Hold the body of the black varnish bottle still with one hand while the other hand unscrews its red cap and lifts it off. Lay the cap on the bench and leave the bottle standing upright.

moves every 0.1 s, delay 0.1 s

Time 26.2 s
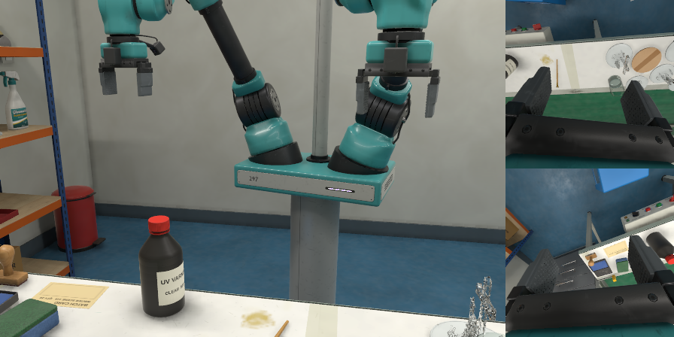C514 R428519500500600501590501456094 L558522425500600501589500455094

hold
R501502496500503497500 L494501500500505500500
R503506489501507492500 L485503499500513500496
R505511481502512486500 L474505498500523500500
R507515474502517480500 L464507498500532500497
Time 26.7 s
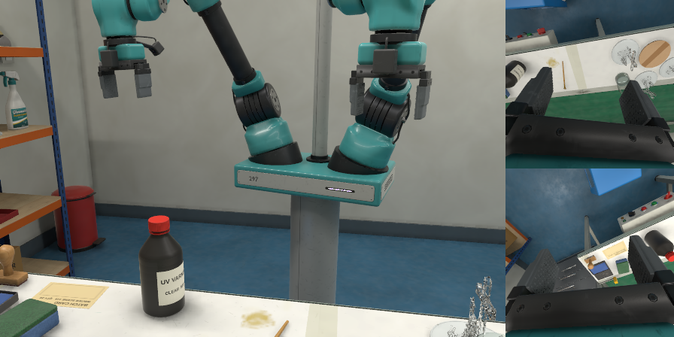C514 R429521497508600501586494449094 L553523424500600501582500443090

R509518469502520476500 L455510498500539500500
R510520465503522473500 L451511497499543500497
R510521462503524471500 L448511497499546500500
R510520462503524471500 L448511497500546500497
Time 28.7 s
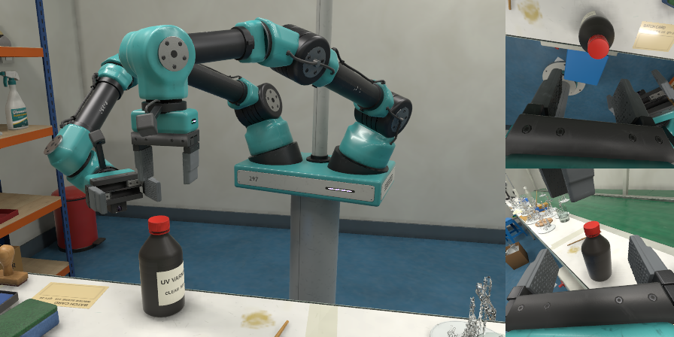C514 R445560435562500422422500438094 L465548420500600500403500524068

L500500499
hold
R501502499
R505513494501500501500
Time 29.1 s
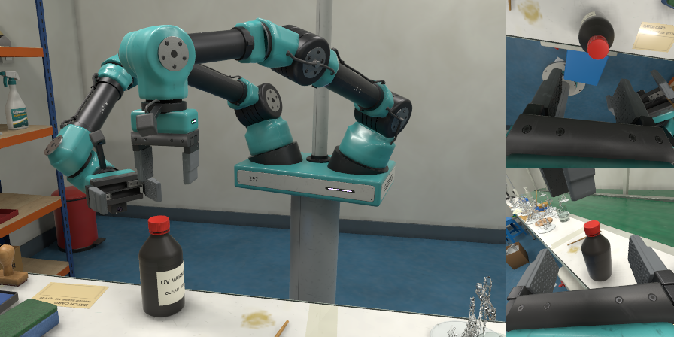C514 R445560435562500422422500438094 L465548420500600500403500524068

R509525488503500503500 L500501499
R514534481504500504500
R519538476505500504500 L500501499
R523538472505500503500 L500501498
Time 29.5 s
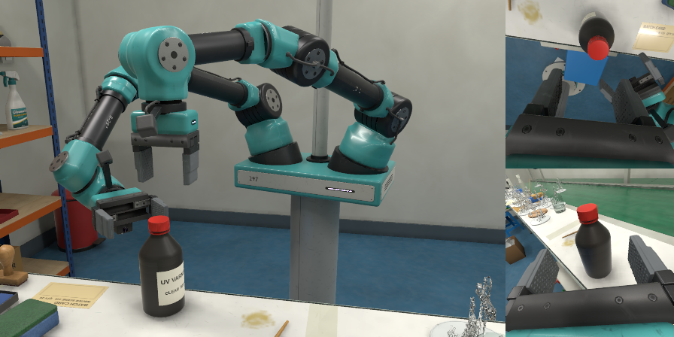C514 R451574427563508422422500437094 L465549419500600500403500524068

R524533471504500503500
R523525472 L501501499
R521517475
R515511481
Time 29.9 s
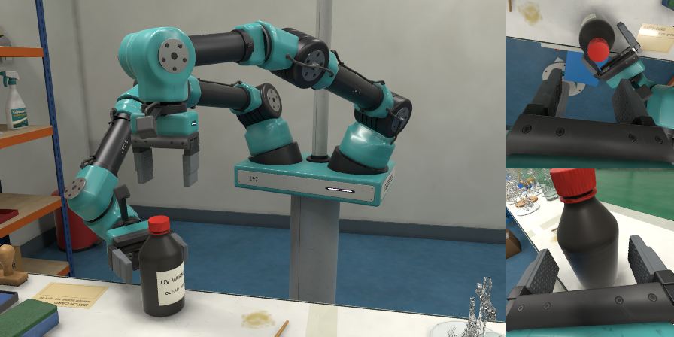C514 R460585416563512423423500437094 L465549419500600500403500524068

R510505487500501500460
R505501493500501500460 L500500499
R502501497500500500460
R500500499500500500460
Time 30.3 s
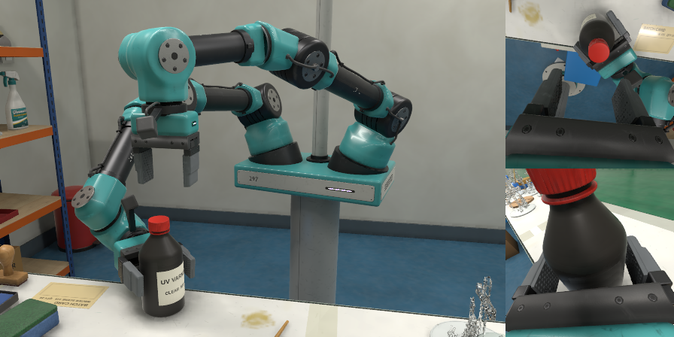C514 R464587411562512423422500437076 L465549418500600500403500524068

R500500500500500500460
R500500500500500500460
R500500500500500500490
R500500500500500500490
R500500500500500500490
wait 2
R500494500
R501488501
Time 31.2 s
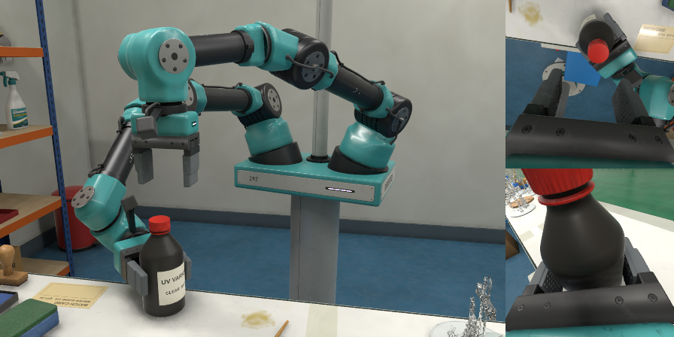C514 R464587411562512423422500437070 L465549419500600500403500524068

R505485506
R509488510
R509493510
R507499508500500500500
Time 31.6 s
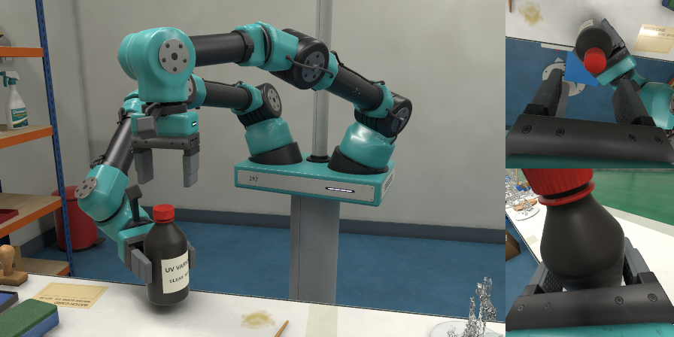C514 R466582414562512423422500438070 L465549419500600500403500524068

R503501505
hold
hold
hold
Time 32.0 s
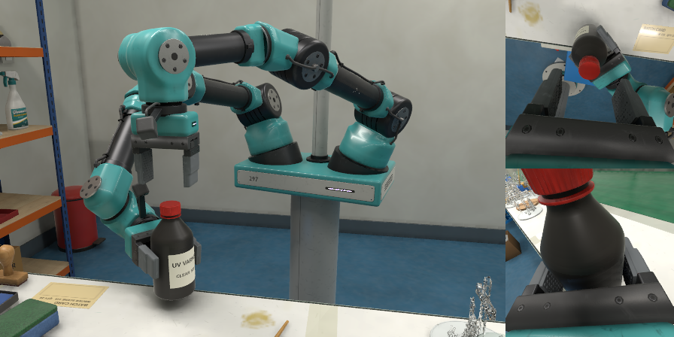C514 R468582416562512423422500438070 L465549419500600500403500524068

L500510501500500501492
L501520502500500501485
L501524501
L500523501499500500493
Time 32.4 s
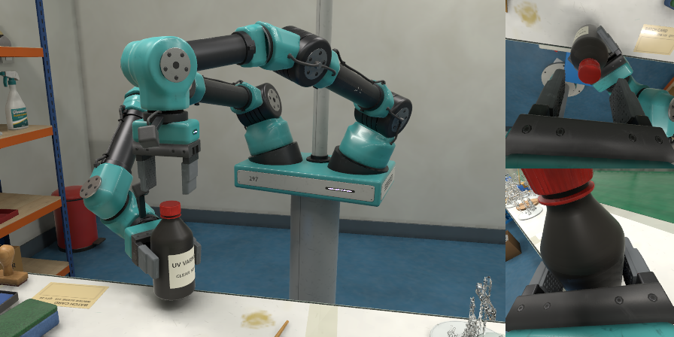C514 R468582416562512423422500437070 L465554419499600500403499524056

L500517500
L500509500500500500460
L499505500500500500460
L500502500500500500460
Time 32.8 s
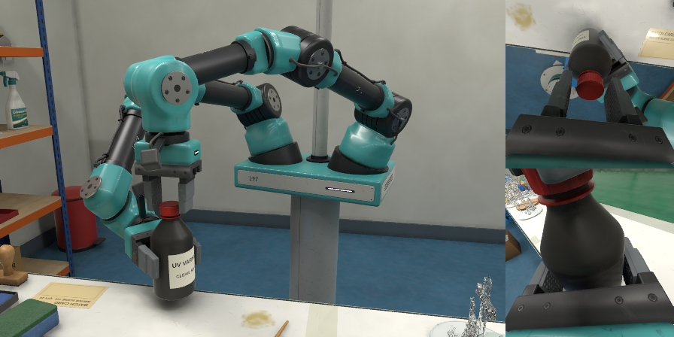C514 R468582416562512423422500438070 L466561419500600499403500524041

L500501500
L500501500500499500500
L500501500500492500500
L500501500500483500500
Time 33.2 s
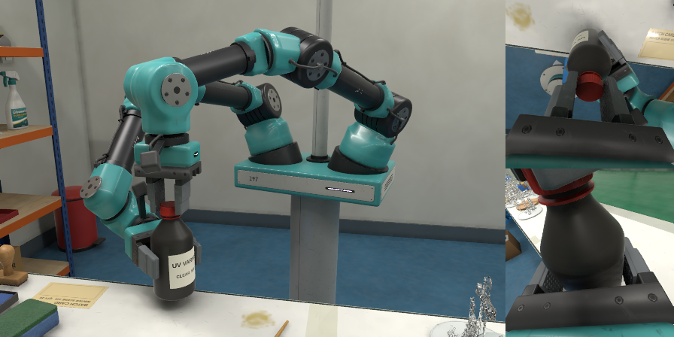C514 R468583416562512423422500437070 L465561419500600499403500523032

L500501500501471500500
L500501500501462501500
L500500500500454501500
L500500500501449501500
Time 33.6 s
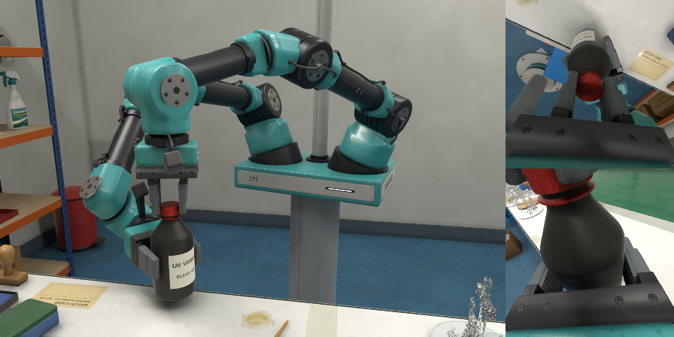C514 R468583416562513423422500437070 L466561419500600499403500476032

R501499500 L499501500501448501500
L499501500501449501500
L499500500500449501500
L499500500500448502500
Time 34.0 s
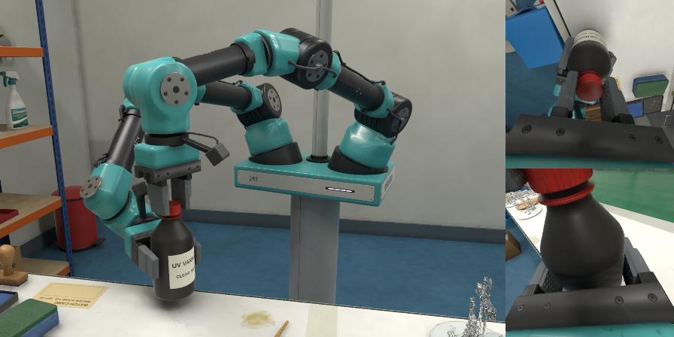C514 R468583416562513423422500438070 L466561419501600500441500420032

L499500500500449502500
L499500499500449502500
L498500499499448502500
L499501499499449502500
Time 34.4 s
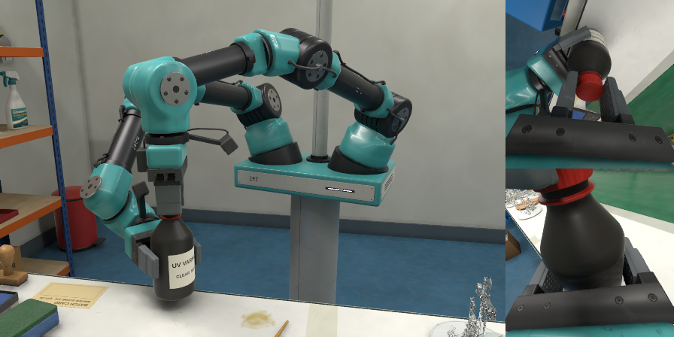C514 R468583416562512422422500438070 L466561419501600500525500403032

L499501499499449502500
L499500499500449501500
L499500499500448501500
L499500499499449501500
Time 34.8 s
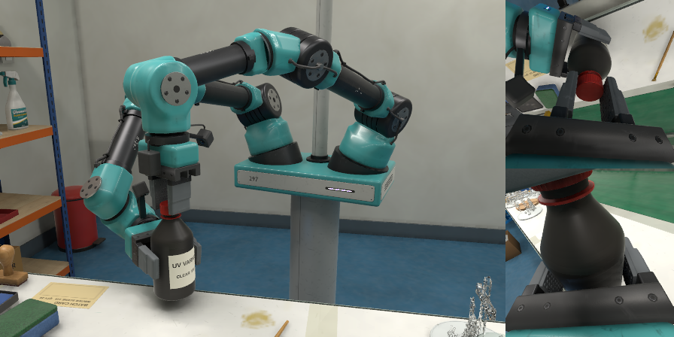C514 R468583416562512422422500438070 L466561419501600501586500449032

L499500498499448501500
L499500498499448501500
L499501499499449502500
R500499501 L499500499499448502500
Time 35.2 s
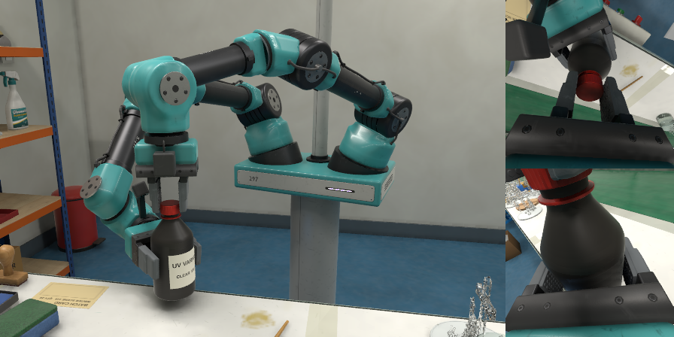C514 R468583416562513423422500438070 L466561419501600501599499516032

L499500498499448501500
L500500498499449501500
L500500498499449501500
L500499499499449501500
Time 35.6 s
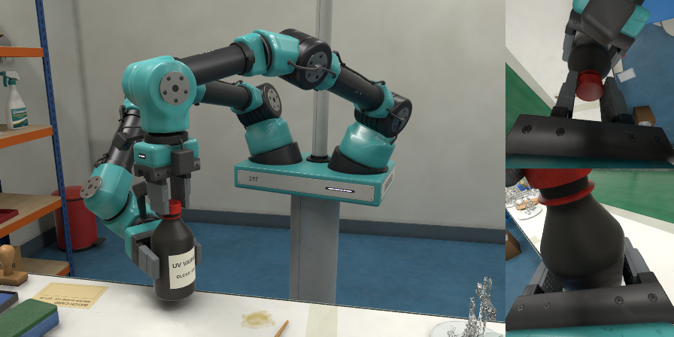C514 R468583416562512423422500437070 L466561419500600501550499587032

L500498499499450501500
L500496499499457501500
L500494499500466501500
L500495500500481500500
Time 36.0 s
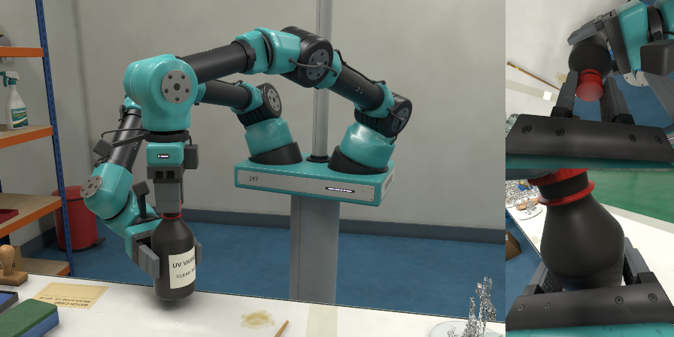C514 R468582416562513423422500437070 L466560419500600500489500599032

L500498500500493500500
hold
hold
L500495500
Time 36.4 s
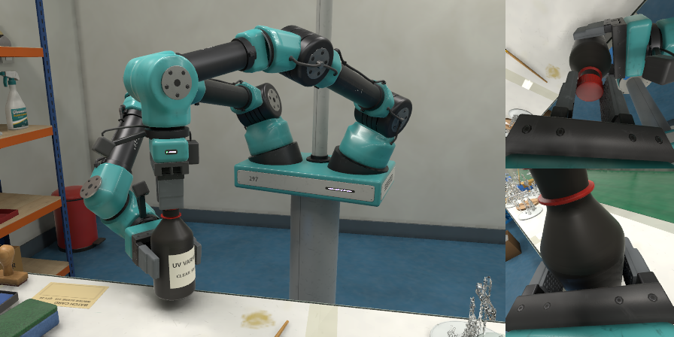C514 R468582416562512423422500438070 L465559419499600500472500596032

L500490500500500499500
L500485500
R499500499 L502485500
R496499496 L513488497
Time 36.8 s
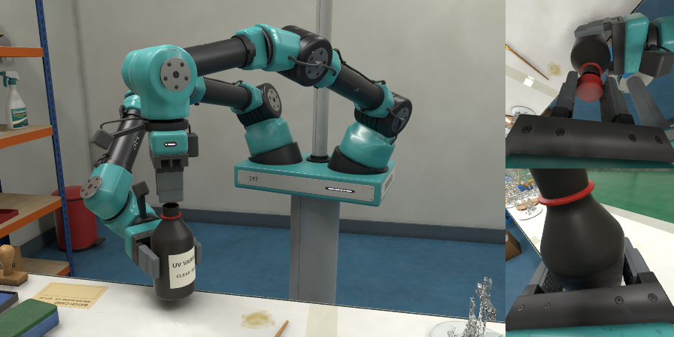C514 R468582416562512423422500438070 L465555419500600500472500596032

R493500492 L527495492
R492504489 L543500488
R492509490 L552505486
R495509494 L555510485
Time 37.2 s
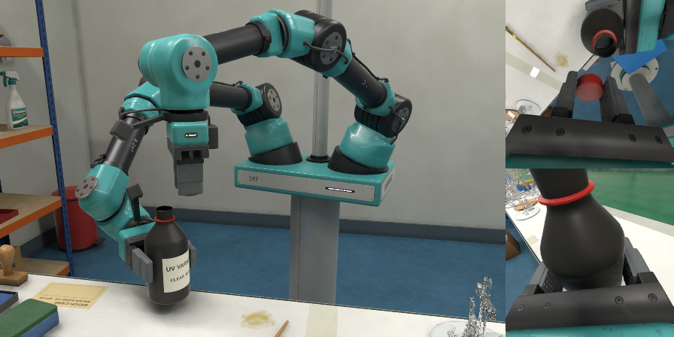C514 R465583413562512423422500437070 L477552416500600500472500596032

R498508498 L555515484
R500505500 L554520485
R500504500 L551525486
L548530487
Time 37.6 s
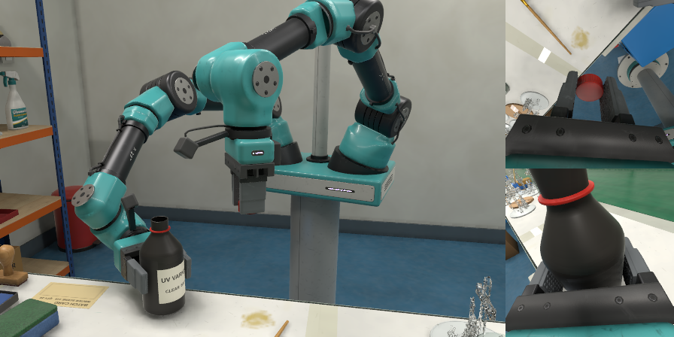C514 R464587411562512423422500437070 L501559409500600500472500596032

L545536487
L539541489
L533545491
L527551492
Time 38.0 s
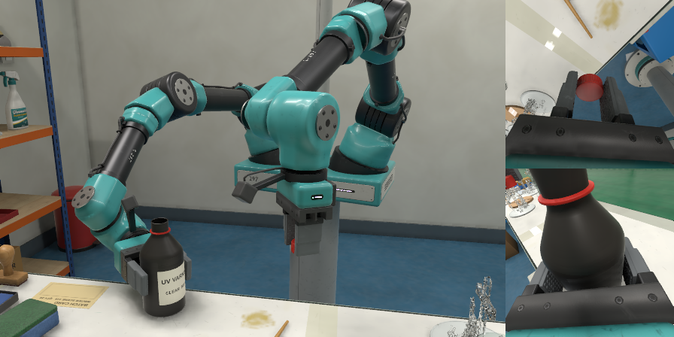C514 R464587411562512423422500438070 L522577403500600500472500596032

L519553495
L510543497
L504531499
L502520500
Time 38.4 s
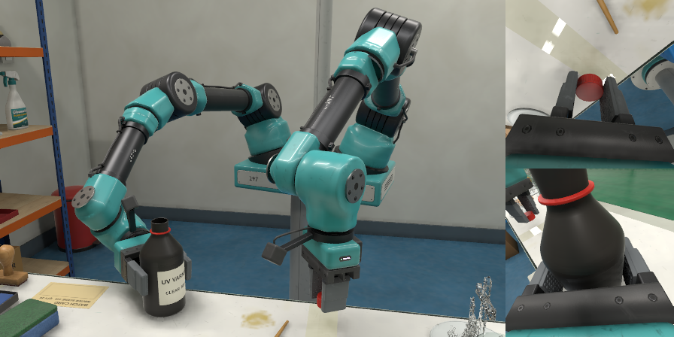C514 R464587411562512423422500438070 L529596401500600500472500596032

L500514500
L500508500
L500505500
L500503500
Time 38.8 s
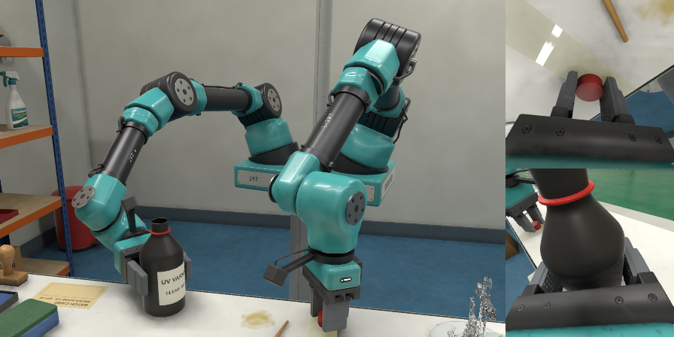C514 R464587411562512423422500437070 L530602401500600500472500596032

hold
hold
R499500500500500500524 L500501500500500500520
R499500501 L500500500
hold
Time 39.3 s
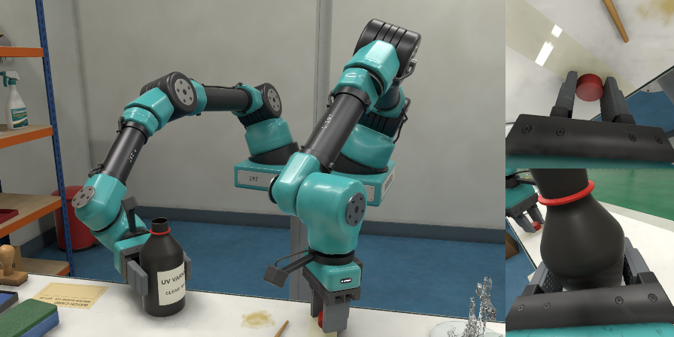C514 R464587411562512423422500438077 L530603401500600500472500596042

hold
hold
R499500501 L500498500
R493498508 L500491500
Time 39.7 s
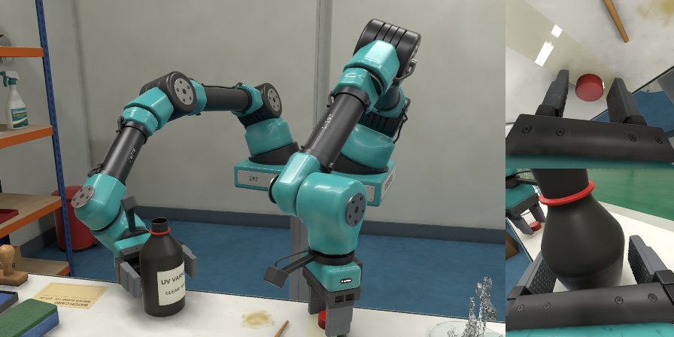C514 R464587412562512423422500438094 L530602401500600500472500596052

R486496517 L500482500
R479490526 L500470500
R475484531 L500461500
R473478533 L499457500
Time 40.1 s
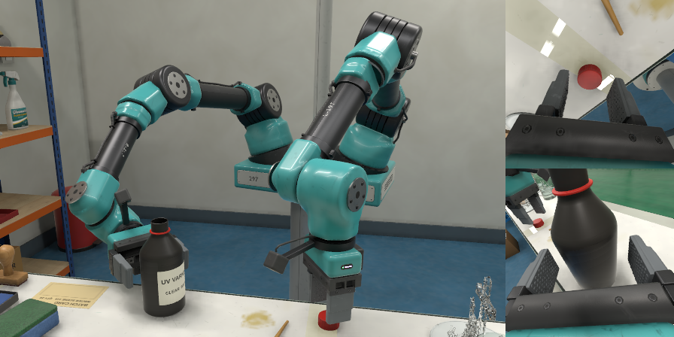C514 R458585419562512422422500438094 L530595401500600500472500596052

R475475530 L500459500
R483477522 L500467500
R489483514 L500476501
R495492506 L500488500
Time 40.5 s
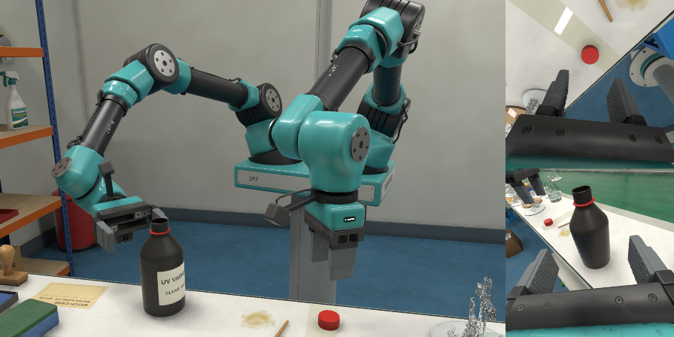C514 R448575431562512422422500438094 L530577401500600500472500596052

R498497502
hold
hold
hold
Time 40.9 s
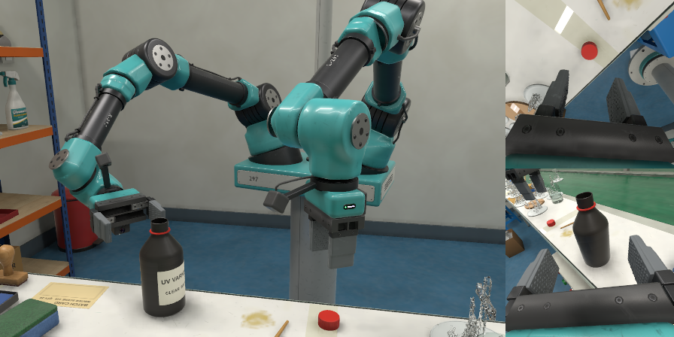C514 R447573433562512423422500438094 L530574401500600500472500596052

hold
hold
hold
hold
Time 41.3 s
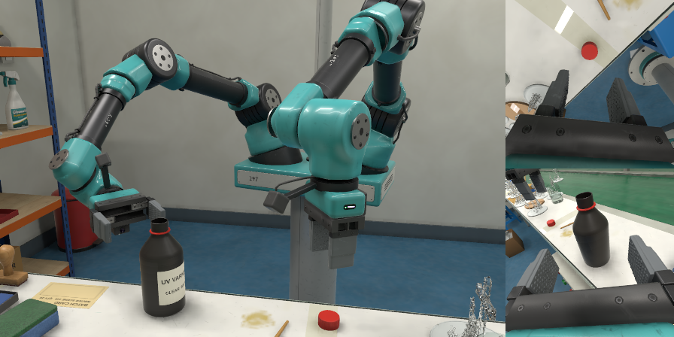C514 R447573433562512423422500437094 L530574401500600500472500596052

hold
hold
hold
hold
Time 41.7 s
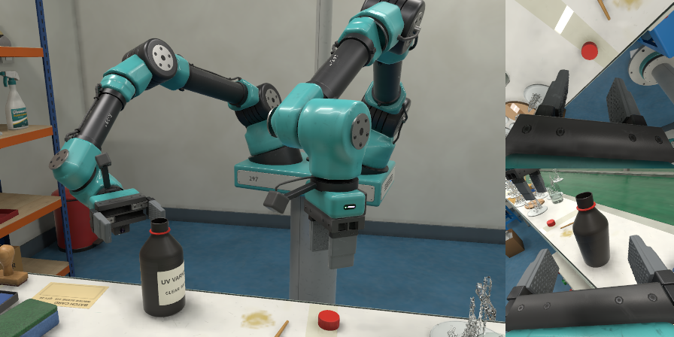C514 R447573433562512423422500437094 L530574401500600500472500596052

done
